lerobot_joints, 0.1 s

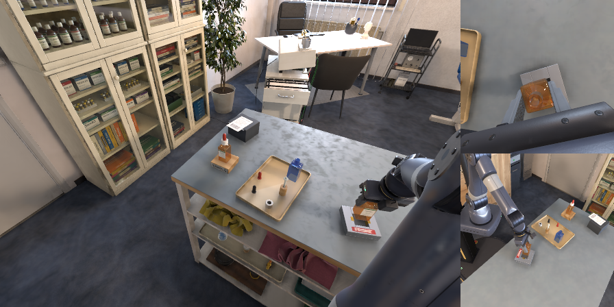R joints 36 25 98 15 41 -39, 452 -238 110, 33 -3 -94, -12 -99 -1, 42. Torso joints 493. Base. Camera 25 158 666, 75 5 -66, 7 -100 0
{"j1.pos": 35.9, "j2.pos": 25.1, "j3.pos": 98.0, "j4.pos": 14.6, "j5.pos": 40.9, "j6.pos": -38.7, "grip.pos": 38, "t1.pos": 492.5, "forward.pos": 0.0, "left.pos": 0.0, "turn_left.pos": 0.0}

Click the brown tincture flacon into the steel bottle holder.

{"j1.pos": 36.1, "j2.pos": 25.3, "j3.pos": 97.9, "j4.pos": 14.9, "j5.pos": 41.0, "j6.pos": -39.6, "grip.pos": 29, "t1.pos": 492.5, "forward.pos": 0.1, "left.pos": 0.1, "turn_left.pos": 0.0}
